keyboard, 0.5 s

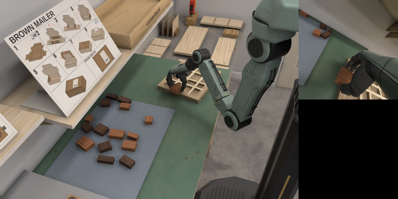R 122 977 1293, 0 100 0, -76 0 65, 51, tips 19 21 149, 31 91 150, 8 91 150, -14 52 68. Base. Camera 1050, -2 64 77, 100 3 0

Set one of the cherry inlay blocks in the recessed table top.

> d50 f5 w34 q7 x15
